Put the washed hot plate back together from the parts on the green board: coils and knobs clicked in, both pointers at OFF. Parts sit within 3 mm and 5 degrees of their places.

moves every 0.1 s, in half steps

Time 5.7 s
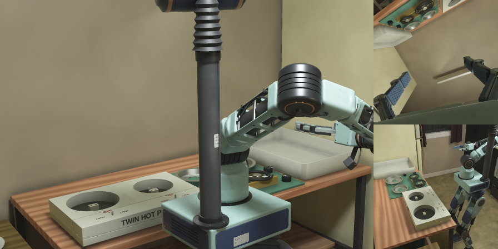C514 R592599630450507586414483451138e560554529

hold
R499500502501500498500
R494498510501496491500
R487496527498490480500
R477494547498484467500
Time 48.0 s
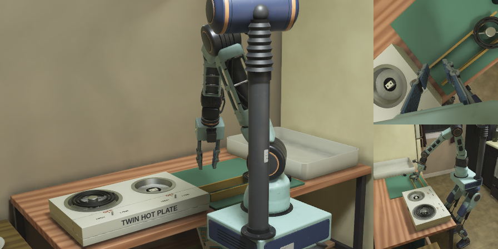C514 R516654716495593535599500514039e524532623

R597510549501512498500
R598510550501514498500
R597512549500514500500
R597514549500514500500
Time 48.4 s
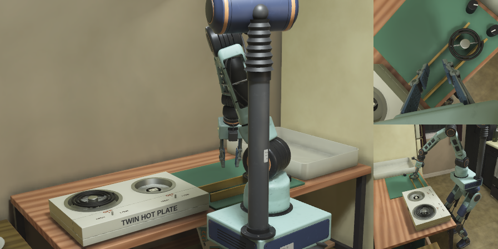C514 R538657727498594535600501504039e526534635

R597512549501514498500
R597514549501512498500
R590518545500512500500
R572526535500510500500e510524554
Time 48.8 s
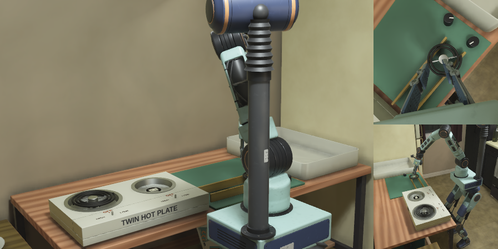C514 R557661737501594535600501495039e530538649

R547530523501506498500
R522520510
hold
hold
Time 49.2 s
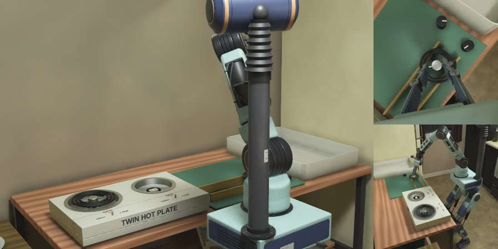C514 R562664739502594535600500493039e531541655

hold
R500514500
R500528500
R500530500
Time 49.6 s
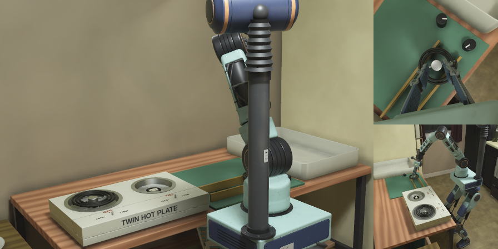C514 R562668739503594535600500493039e532542656

R500522500
R501520498
R498518499
R500512500
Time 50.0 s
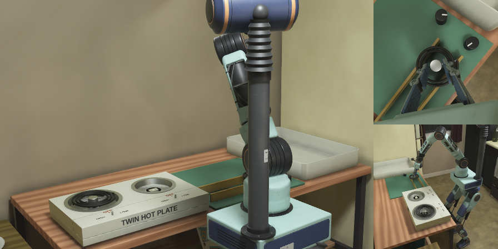C514 R562672739503594535600500493039e533544659

hold
hold
R500500500500500500480
hold
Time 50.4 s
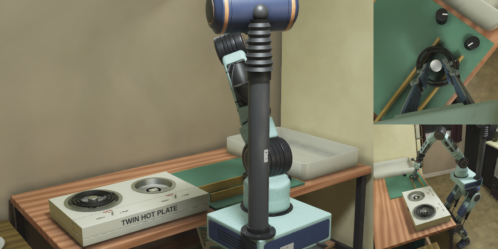C514 R562672739503594535600500493034e533544659

hold
hold
hold
hold
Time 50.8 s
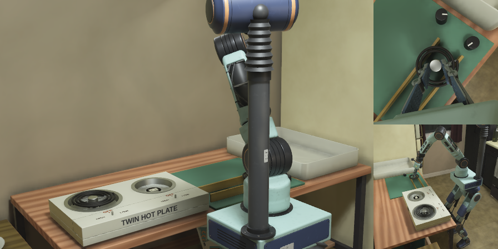C514 R562672739503594535600500493032e533544659

hold
hold
R498472499500498500500
R490442497500496500500
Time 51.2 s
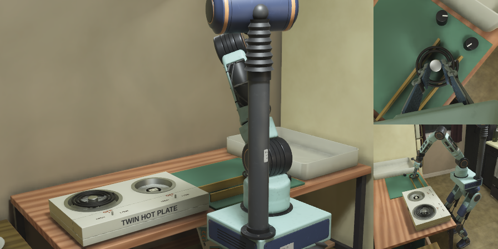C514 R561668739502594535600500494032e533543658

R464428486500490500500
R437438473500486500500
R416458465500482500500
R405474461500482500500
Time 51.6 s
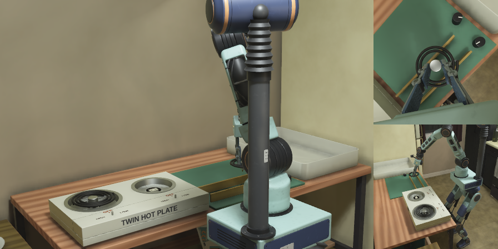C514 R547657733498594535600500505032e530536644

R400484461500482500500e483486446
R398486460500480500500e483488449
R399486458500480500500
R399486458499480502500
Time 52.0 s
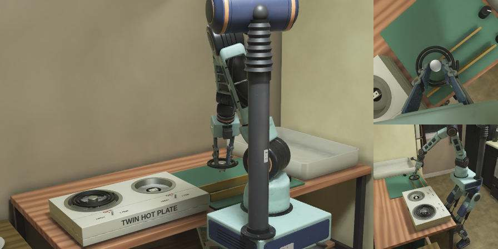C514 R525654724494593535598499519032e527533633

R400486461499480502500
R401490459499482502500
R398492457500482500500
R399494458500480500500
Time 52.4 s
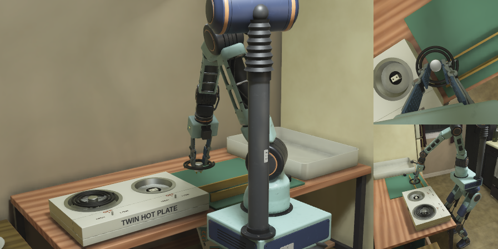C514 R503652715489593534594499533032e525532625

R398496460499480502500e477504475
R400496461499480502500
R397496459500480500500
R401500459500482500500
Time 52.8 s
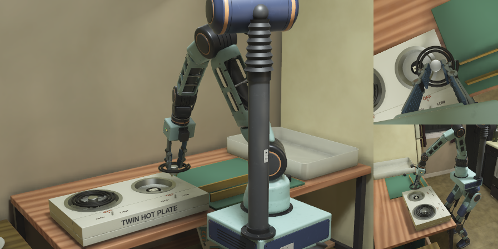C514 R481651706485594531588499547032e520533619

R404506463501482503500
R416516465501482503500
R444530477499486502500
R475538490
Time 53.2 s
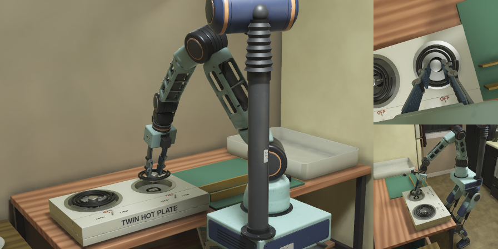C514 R466657700481594529583500556032e513536618

R494526499499498502500
hold
R503498499
hold
hold
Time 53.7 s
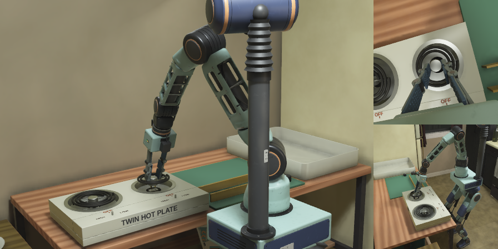C514 R466659700480594529583500556032e512537620

R500506500
R500512500
R501512498
R501510498
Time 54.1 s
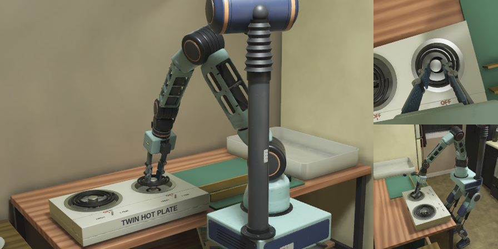C514 R466661700480594529583500556032e511537621

R500510500
R500508500
R500504500
hold
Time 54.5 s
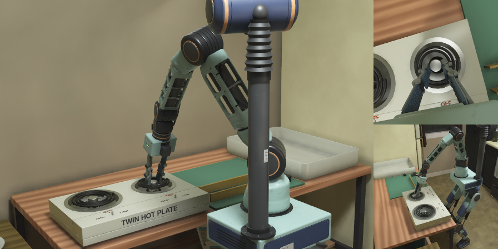C514 R466663700480594529583500556032e511538622

R500500500
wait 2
R500506500
R500516500
R500520500
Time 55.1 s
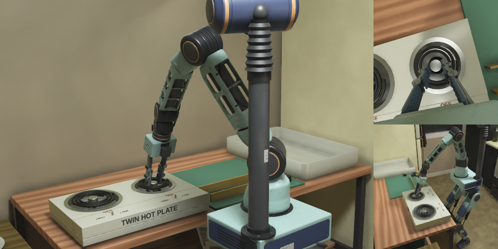C514 R466663700480593529583500556032e510538623

R501528498
R499534497
R499538497
R498542499
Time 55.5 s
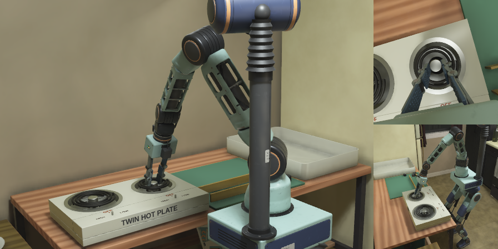C514 R466664700479593531583500556032e510538623

R498542499
hold
hold
R498530499
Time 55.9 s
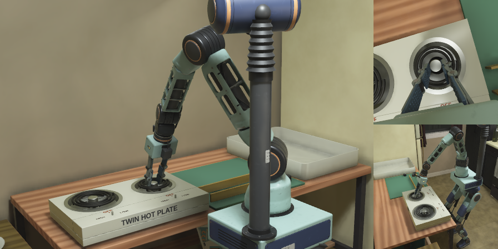C514 R466664700478592531583500556032e511538623

R498520499
R498508499
R498500499
R500498500
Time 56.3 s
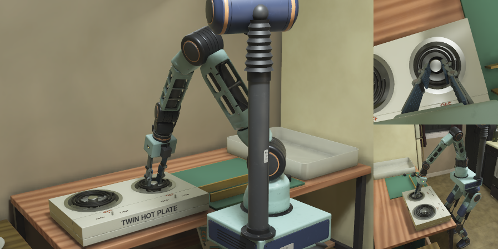C514 R466664700480594529583500556032e511538623

hold
hold
R498498499501498498510
R498498499501498498507
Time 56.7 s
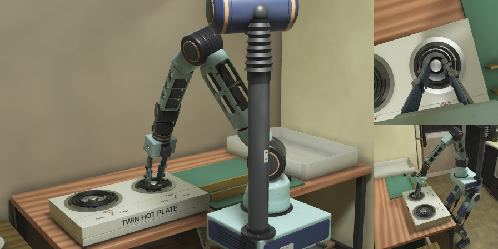C514 R466663700480594529582500557038e510538623

R501500498500500500500
hold
hold
hold
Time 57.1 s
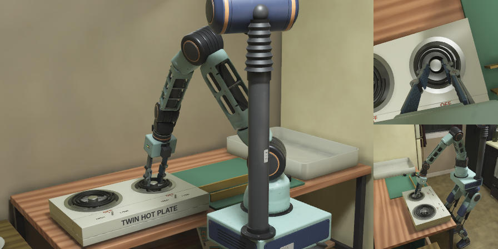C514 R466664700480594529582500557039e511538623

R507474504500498500500e510492487
R523450509498496499500
R554454519497490498500
R583472532496484495508
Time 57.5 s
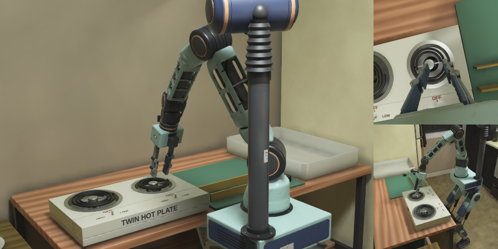C514 R474655703479594527579500561039e517535622

R598488538494480494500
R603494538494480494500
R603498538496480495500
R602498540496480495500
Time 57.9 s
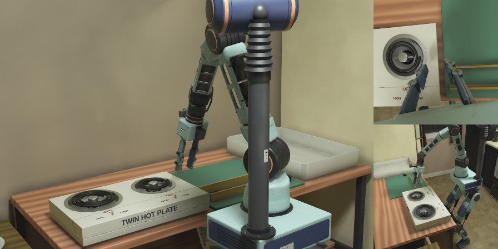C514 R496654711479596520569500573047e527532630

R600500539494480494500
R600502539495480493500e509510540
R602504540497480494500e507512541
R600504539497480494500
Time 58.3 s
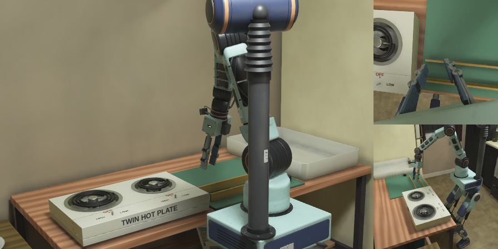C514 R518654720480597513557501582047e530534638

R600506539497480494500
R601508537497480494500
R603510538498480492500
R603510538498480492500
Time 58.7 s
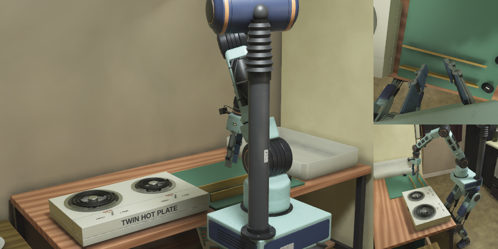C514 R540656728483598508543501590047e534538650

R602512540498480492500
R598514538498480492500e519534559
R598516538498480492500e522536559
R598516538500480493500e530536556
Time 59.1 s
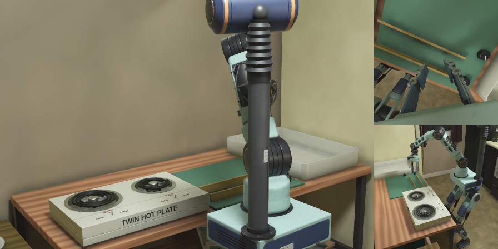C514 R561659737487599503529501596047e539545663

R601516537500480493500
R596518537500482493500
R598520538500482493500
R593524535500482493500
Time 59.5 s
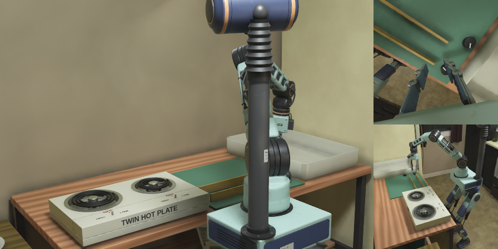C514 R582663745491600500515501599047e549554675

R573530526501486494500
R544532516502490497500
R520520509
hold
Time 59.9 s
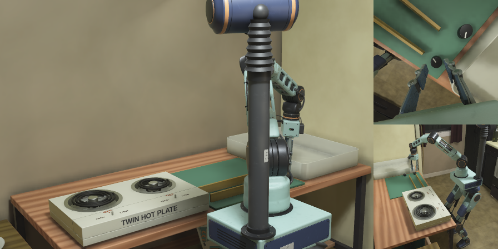C514 R591668749493600500508501600047e555561681

hold
hold
R500522500
R500540500e494520515
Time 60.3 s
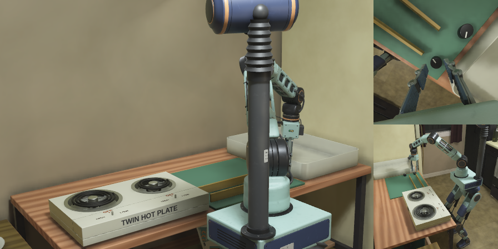C514 R591671748493600500509500600047e555561681

R500542500e494522515
R500530500e499514509
R500526500e502510508
R500522500e500508507
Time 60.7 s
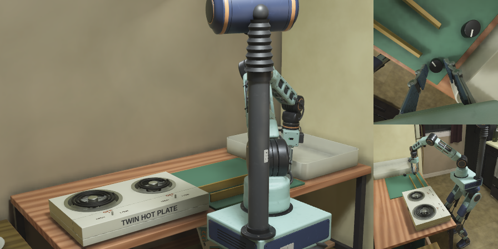C514 R591678749493600500509500600047e554565684

R500514500e501506503
Re500502500
hold
hold
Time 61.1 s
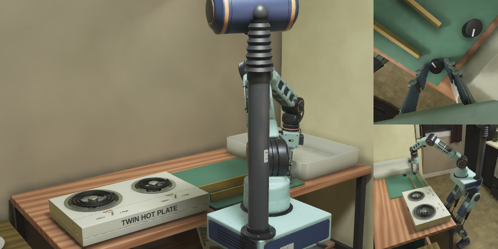C514 R591679748493600500509500600047e555566684

R500500500498500499477
hold
hold
hold
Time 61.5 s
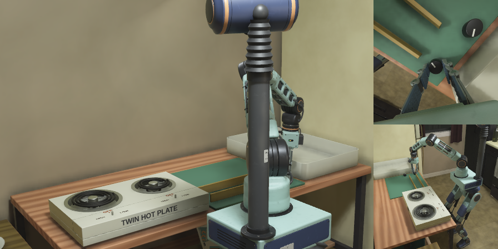C514 R591679748493600500509501600036e554566684

hold
hold
hold
hold
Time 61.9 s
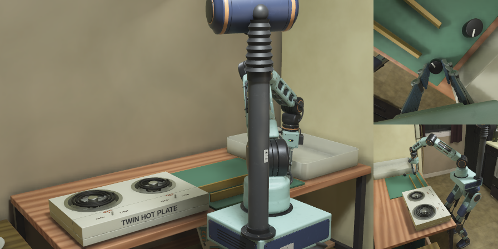C514 R591679748494600500509501600035e554566684

R498470499500504500500
R492442493500508500500
R470432476500514500500
R445440459500522500500
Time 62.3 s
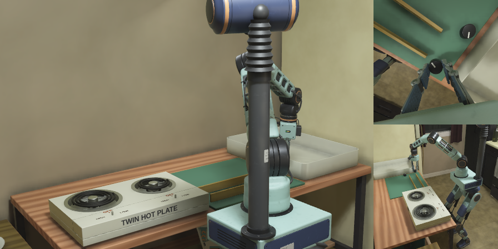C514 R587668745494600501517500599035e552559679

R424456447500528500500
R415476439497528501500
R414486437497528501500e444456440
R412486436497528501500
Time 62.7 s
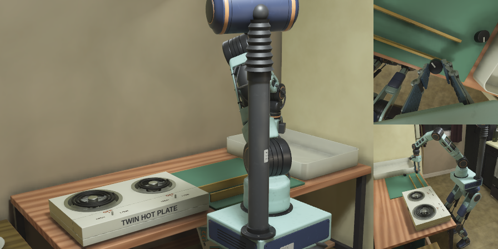C514 R569662732494600502537500593035e540547666

R412484436497528501500
R412484436499528502500
R411484437500530500500
R411486437498530499500
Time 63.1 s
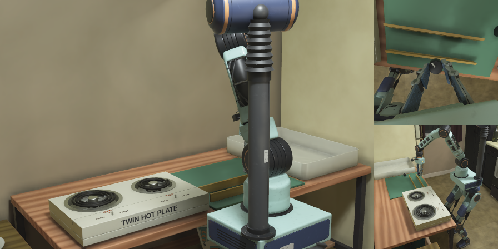C514 R550659718495600504557500582035e533538650

R411486437497528501500e476474429
R416486438499528502500e485476429
R412486436499530502500
R412488436499528502500
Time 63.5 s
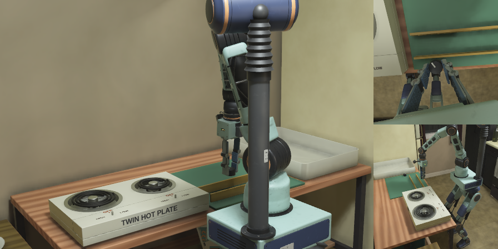C514 R531656704496600505573500568035e530532633

R411490437497528501500
R413492438497530501500
R413494438499530502500
R412494436499528502500e504494456
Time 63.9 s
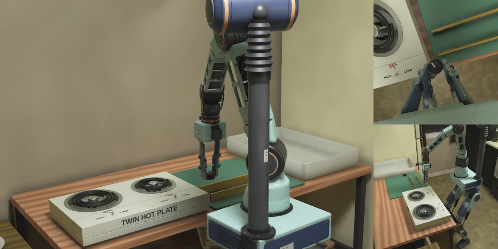C514 R513654690497600505586500551035e532529622

R411494435499530502500
R411496435500530500500
R413498438500528500500
R422500443499526502500
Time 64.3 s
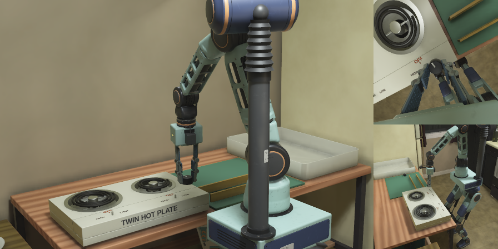C514 R494653677499600506595499532035e531529614

R438504455498520503500
R456508468499514502500
R477506484499508502500
hold
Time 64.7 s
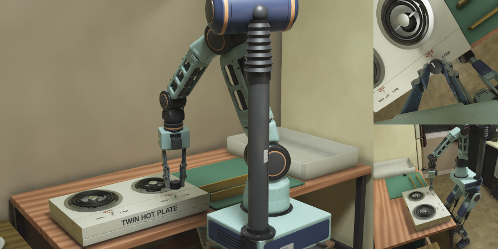C514 R486655671499600506597500523035e527530611

hold
hold
R500516500
R500532500
